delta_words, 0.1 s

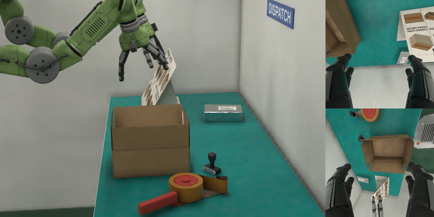R -73 388 1529, 21 94 27, -98 22 -1, 126, tips 18 -74 146, 18 74 146, -18 74 147, -18 -74 146. L -33 433 1864, 37 93 -3, 8 1 100, 126, tips 18 74 147, 18 -74 146, -18 -73 147, -18 74 147. Base. Camera 765, -1 32 95, 100 2 0

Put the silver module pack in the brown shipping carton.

R left 1 close 1t500501501i500500500m500499500r500500500 L left 1 up 1t500500500i500500500m500500500r500500500 B538504499
